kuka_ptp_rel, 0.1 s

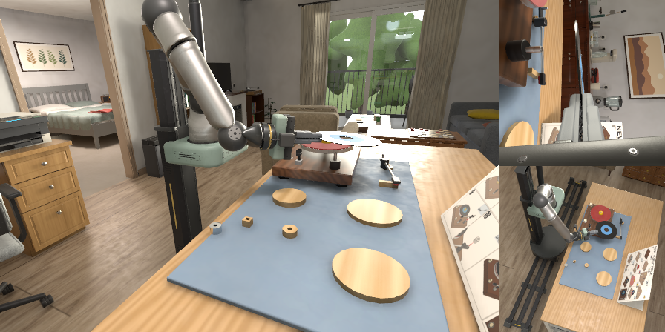R joints 76 47 35 118 82 60 -68, 521 -190 169, 80 59 -10, 8 6 99, 1. Torso joints 527. Base. Camera 668 -894 343, -42 84 -33, 90 43 -4

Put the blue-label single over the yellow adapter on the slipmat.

PTP_REL {A1 -0.24, A2 -0.90, A3 0.70, A4 3.04, A5 0.74, A6 -0.18, A7 -2.07}
GRIP(0.0)
